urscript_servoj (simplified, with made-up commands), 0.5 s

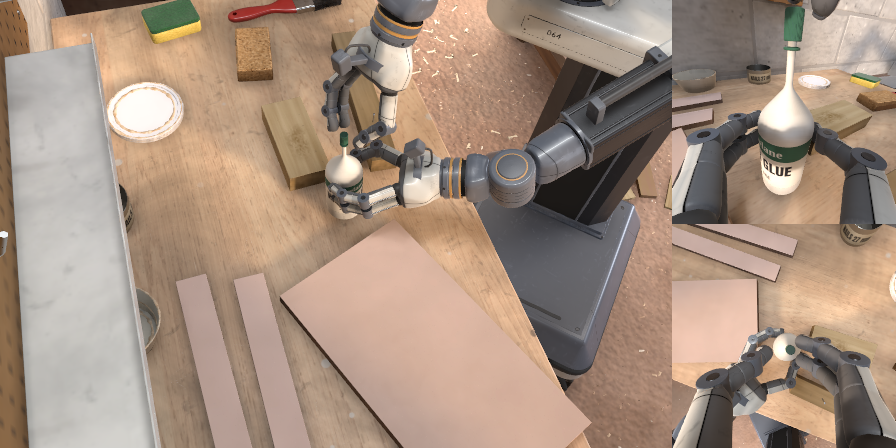R joints 18 105 42 -1 -83 93, 559 -342 1074, 34 -14 -93, -37 -93 0, 24, tips 0 -21 146, 12 20 147, -12 20 147. L joints -34 73 126 87 -36 -8, 559 -345 961, 30 -92 -26, -95 -32 0, 44, tips 0 32 145, 12 -28 146, -12 -30 146. Torso joints 673. Camera 1107 -106 1780, -49 -22 -85, -47 88 5
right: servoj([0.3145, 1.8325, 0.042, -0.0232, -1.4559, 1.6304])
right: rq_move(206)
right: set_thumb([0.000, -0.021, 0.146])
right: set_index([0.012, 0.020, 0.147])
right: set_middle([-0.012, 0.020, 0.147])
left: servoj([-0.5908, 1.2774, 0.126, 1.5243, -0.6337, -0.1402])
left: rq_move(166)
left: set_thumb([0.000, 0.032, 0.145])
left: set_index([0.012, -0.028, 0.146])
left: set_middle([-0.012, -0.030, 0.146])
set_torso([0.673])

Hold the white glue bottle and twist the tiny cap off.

right: servoj([0.3259, 1.8031, 0.044, 0.0113, -1.4515, 1.5289])
right: set_middle([-0.012, 0.021, 0.147])
left: servoj([-0.5830, 1.2493, 0.126, 1.6374, -0.6500, -0.2493])
left: rq_move(195)
left: set_thumb([0.000, 0.001, 0.133])
left: set_index([0.012, 0.000, 0.136])
left: set_middle([-0.012, -0.002, 0.137])
